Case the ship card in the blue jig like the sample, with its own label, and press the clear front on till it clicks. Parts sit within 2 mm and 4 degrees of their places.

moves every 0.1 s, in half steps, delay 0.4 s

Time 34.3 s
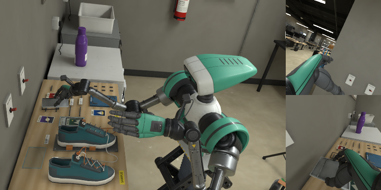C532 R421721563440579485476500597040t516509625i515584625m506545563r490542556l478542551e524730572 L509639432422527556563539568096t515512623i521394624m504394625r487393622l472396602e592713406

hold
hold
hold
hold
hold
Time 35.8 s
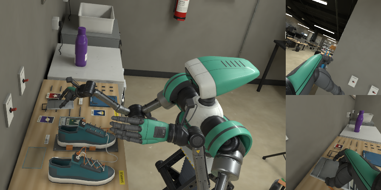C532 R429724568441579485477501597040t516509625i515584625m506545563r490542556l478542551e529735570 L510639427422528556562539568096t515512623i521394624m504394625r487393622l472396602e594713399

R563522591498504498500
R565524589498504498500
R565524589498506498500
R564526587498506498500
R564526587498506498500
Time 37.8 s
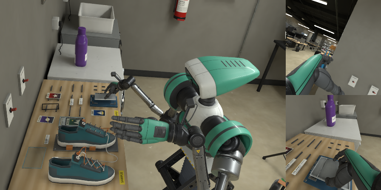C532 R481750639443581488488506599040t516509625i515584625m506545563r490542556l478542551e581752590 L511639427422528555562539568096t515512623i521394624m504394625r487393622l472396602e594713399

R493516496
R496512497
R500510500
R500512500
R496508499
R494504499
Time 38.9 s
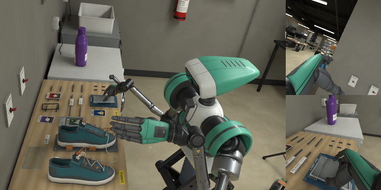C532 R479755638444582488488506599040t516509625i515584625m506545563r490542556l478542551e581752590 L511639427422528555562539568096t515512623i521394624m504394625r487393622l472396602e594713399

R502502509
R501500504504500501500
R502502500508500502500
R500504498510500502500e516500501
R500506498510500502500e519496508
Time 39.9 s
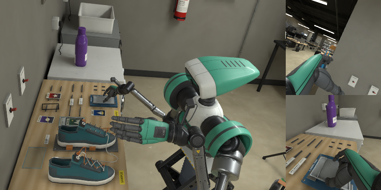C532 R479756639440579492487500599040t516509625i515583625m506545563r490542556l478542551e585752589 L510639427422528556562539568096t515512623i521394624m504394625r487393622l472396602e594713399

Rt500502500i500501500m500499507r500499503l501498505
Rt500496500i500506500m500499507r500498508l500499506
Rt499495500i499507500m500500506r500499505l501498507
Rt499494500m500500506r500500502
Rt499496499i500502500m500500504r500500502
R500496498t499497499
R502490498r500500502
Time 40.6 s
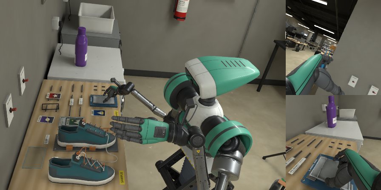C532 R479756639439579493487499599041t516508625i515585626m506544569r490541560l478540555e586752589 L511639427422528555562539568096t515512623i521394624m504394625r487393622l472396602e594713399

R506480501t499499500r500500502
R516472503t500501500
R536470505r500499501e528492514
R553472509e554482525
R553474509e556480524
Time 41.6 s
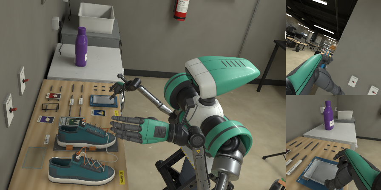C532 R489748640439579493487499599048t515503624i515590626m506544574r490540566l479539559e594749593 L511639427422528556562539568096t515512623i521394624m504394625r487393622l472396602e594713399

R485490495t500504501i500499500
R464482486498498500500t500506501i500496500
R435480476t500505500
R417484468496496499500i500496500e423498527
R402486461496496499500t500499500i500499500e413494527
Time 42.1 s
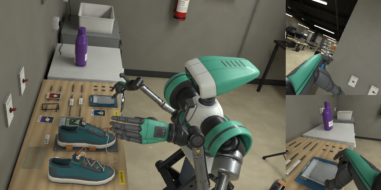C532 R491747640439579493487499599048t515503624i515590626m506544574r490540566l479539559e598748595 L510639427422528555562539568096t515512623i521394624m504394625r487393622l472396602e594713399

R394488458496496501500t501510499i501488499m500500499r500500499l500501499e406490521
R392492457496496501500t500501500i500499500m500500501r500501500l500501500e403486513
R392496457494494499500t500510499i500491499m500500499r500500499e405482507
R390500457494494499500t499496500i499505500m500500501r500500501l500500501e406478501
R390502457496494501500t500496500i500504500e409476494
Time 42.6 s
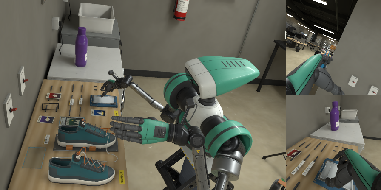C532 R472743633440579490485501599041t515509625i515585626m506544574r490540566l479539559e582747600 L510639427422528555562539568096t515512623i521394624m504394625r487393622l472396602e594713399

R391504455496496501500e411474486
R393508455496496501500e413470478
R391512455496494501500
R395518456496494501500
R408522463496496501500
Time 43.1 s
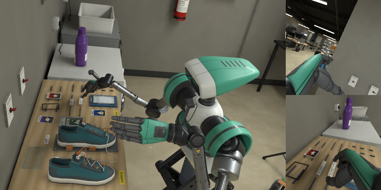C532 R444743623441579484481506598037t515511624i515583625m506544575r490540566l478539560e557743602 L510639427421528555562539568096t515512623i521394624m504394625r487393622l472396602e594713399

R423526468496496499500
R444526476
R463526482498496502500
R482518490
hold
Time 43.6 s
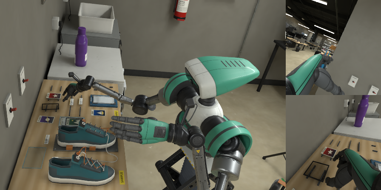C532 R419747613442579479478509597039t515510624i515584625m506544575r490540566l478539560e536734594 L510639427421528555562539568096t515512623i521394624m504394625r487393622l472396602e594713399

hold
hold
R477508493
R455516489
R452526486
R464532488498502500500
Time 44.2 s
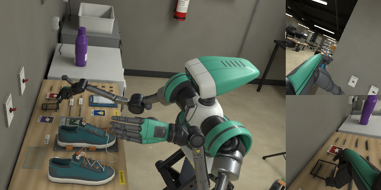C532 R412751611442578477476511597039t515510624i515584625m506544575r490540566l478539560e529730590 L510639427422528555562539568096t515512623i521394624m504394625r487393622l472396602e594713399

R479528494
R490518498
R498510500
hold
hold
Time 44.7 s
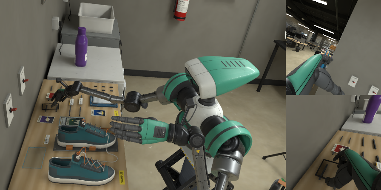C532 R403757609442578477477511597039t515510624i515584625m506544575r490540566l478539560e522723585 L510639427422528555562539568096t515512623i521394624m504394625r487393622l472396602e594713399

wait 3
R502502500
R502504500
R500504498
R500504498
R500504500
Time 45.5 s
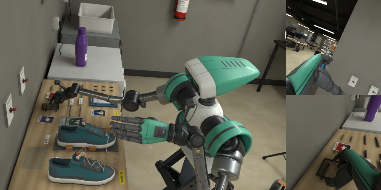C532 R402759609442578477477512597039t515510624i515584625m506544575r490540566l478539560e521722584 L510639427422528555562539568096t515512623i521394624m504394625r487393622l472396602e594713399

R500506500
hold
Ri499500500
hold
Rt499500500
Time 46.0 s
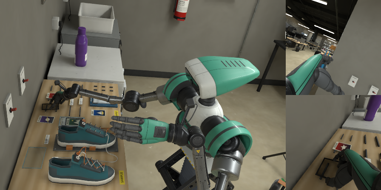C532 R402760609442578477477512597039t515510624i515584625m506544575r490540566l478539560e521722583 L511639427422528556562539568096t515512623i521394624m504394625r487393622l472396602e594713399

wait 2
Rt500505500i500495500
hold
Ri500499500
Rt500504500
Rt499504500
R500504500t499500500
Rt499504500i500494500m500500499r500500499l501500499
Rt499509499i500489499m500500497r500500497l501500497
Rt500512499i501486499
Rm500500497r500500497l501500497
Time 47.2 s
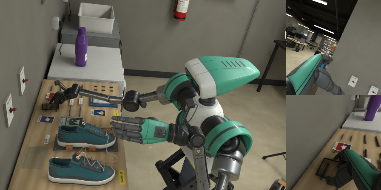C532 R402760609442578477477511597035t516514624i515584625m506544575r490540566l478539560e521722583 L511639427422528556562539568096t515512623i521394624m504394625r487393622l472396602e594713399

Rm500500497r500500497l501500498
R500502498m500500497r500500497l500500498
Ri500487499m500500497r500500497l500500498
hold
Rm500500497r500501497l500501498
hold
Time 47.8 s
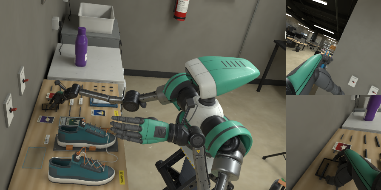C532 R402760609442578477477512597034t516514625i516582625m506544570r490540562l479540556e521722584 L511639427422528556562539568096t515512623i521394624m504394625r487393622l472396602e594713399

Rm500500497r500501498l500501498
hold
R500498498m500501498r500501498
R500490500m500501498l500501499
R500480500
R507466504r499502499
R521458508
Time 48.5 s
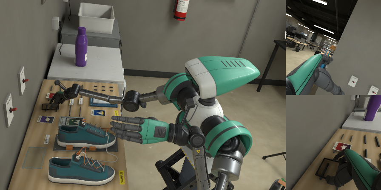C532 R402760609442578477477512597034t516514625i515583625m506544565r490541557l478541552e521722584 L511639427422528555562539568096t515512623i521394624m504394625r487393622l472396602e594713399

R543456519500502502500
R565460530501502504500
R586468536501504504500
R600474541499504504500
R608478543499504504500
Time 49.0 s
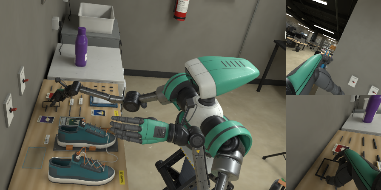C532 R404754609442578477477512597034t516514625i515582625m506545563r490543556l478542551e523724585 L510639427422528556562539568096t515512623i521394624m504394625r487393622l472396602e594713399

R609484545501504504500
R612490543501506504500e597538532
R612494543499506504500
R612498543499504504500
R612502543501504504500
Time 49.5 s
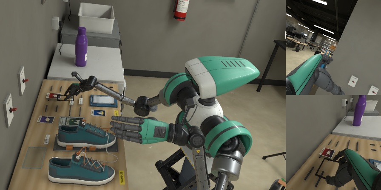C532 R426746617438576479479510597034t516514625i515582625m506545563r490543556l478542551e541737595 L510639427422528556562539568096t515512623i521394624m504394625r487393622l472396602e594713399

R612506543501504504500
R612508543501506504500e604518491
R604512540501506504500e599512486
R591518535501504504500e590508482
R572522527
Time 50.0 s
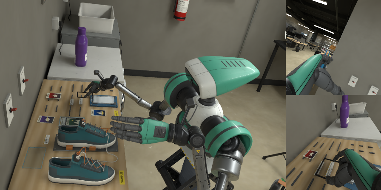C532 R454744627434573482482509598034t516514625i515582625m506545563r490543556l478542551e566746600 L510639427422528556562539568096t515512623i521394624m504394625r487393622l472396602e594713399

R555524520500502502500
R534522513
R519520508
R507514504
hold
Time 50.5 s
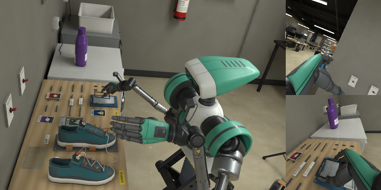C532 R478748636431571485485507599034t516514625i515582625m506545563r490543556l478542551e589749596 L511639427422528556562539568096t515512623i521394624m504394625r487393622l472396602e594713399

hold
hold
R498506500501500496500
R496512499
R498516500501502496500
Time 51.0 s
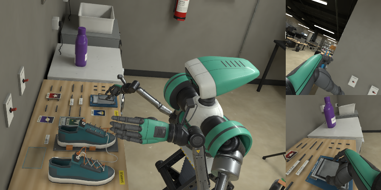C532 R482752638431570485486507599034t516514625i515582625m506545563r490543556l478542551e595749593 L510639427422528555562539568096t515512623i521394624m504394625r487393622l472396602e594713399

R500514500
R502510500
R504506503
R505502507
R506500509
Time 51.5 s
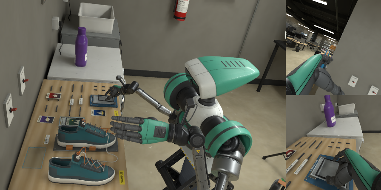C532 R482754638432572485486507599034t516514625i515582625m506545563r490543556l478542551e594750593 L510639427422528555562539568096t515512623i521394624m504394625r487393622l472396602e594713399

R505498505504500501500e512492511
R502500500508500502500e518490512
R500502498510500502500
R500502498508500500500
R498502498505500497500
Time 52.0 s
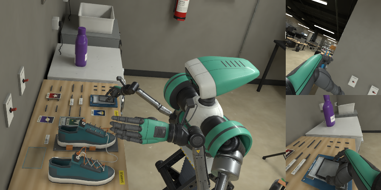C532 R483755639432572486487507599034t516514625i515582625m506545563r490543556l478542551e595750593 L510639427422528555562539568096t515512623i521394624m504394625r487393622l472396602e594713399

R498502498504500493500
R498502498
hold
hold
hold
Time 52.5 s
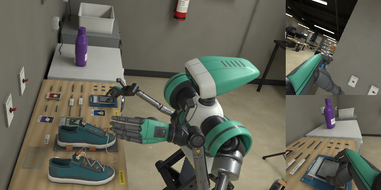C532 R483756639433573491487501599034t516514625i515582625m506545563r490543556l478542551e597748594 L510639427422528555562539568096t515512623i521394624m504394625r487393622l472396602e594713399

Rt500507499i501492499m500500503r500499502l500499501
Rt499500500i500499500m500499506r500498506l501499503
Rt499494500i500504500m500497509r500499506l501497506
Rt499493500i500505500m500499508r500499504l501498507
Rt499493500i500506500m500500506r500500502
Rt499494499i500502500r500500502
Rt500499500r500500502
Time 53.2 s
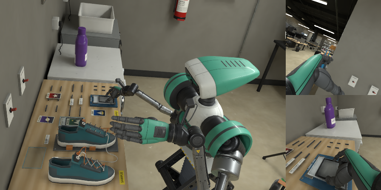C532 R483756638434575491487500599035t516513625i515582625m506544566r490542558l478541552e596748594 L510639427422528556562539568096t515512623i521394624m504394625r487393622l472396602e594713399

Rr500500502
R502492500
R504484501t500501500r500499501
R518472502r500499501
R534466505
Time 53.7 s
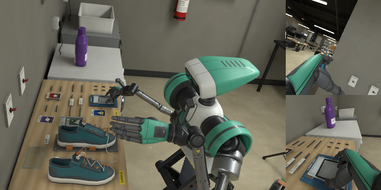C532 R483756638434575491487500599044t515506624i515587625m506543575r490541564l479539559e596748594 L510639427422528555562539568096t515512623i521394624m504394625r487393622l472396602e594713399

R549464508r500500501e543482509
R555468509e559470522
R540480506e545472520
R516492503500500500500e518488510
Re502498502
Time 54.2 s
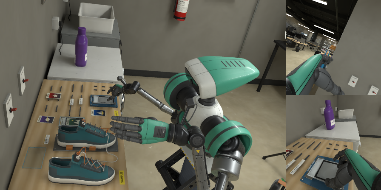C532 R486751639434575491487500599043t515507625i515587625m506543575r490540565l479539559e598748595 L510639427422528555562539568096t515512623i521394624m504394625r487393622l472396602e594713399

hold
hold
hold
R497494483500502498500t500504500i500495500
R492488462501502496500
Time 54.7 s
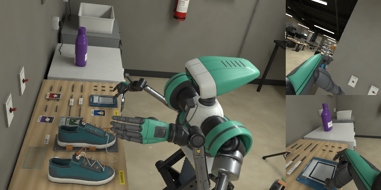C532 R494747640434575491487500599043t515507625i515587625m506543575r490541566l479539559e607743598 L511639427422528555562539568096t515512623i521394624m504394625r487393622l472396602e594713399

R485490436501500494500e482506500
R480496418500500490500t500502500i500496500e475508501
R475504405500500490500t501514498i501485498m500500497r500500498l500500499e464512499
R472508400500500490500t500499500i500499500m500501500r500499500l500500501e455516499
R472518408500500490500t500498500i500504500r500500501l500500501e455514499
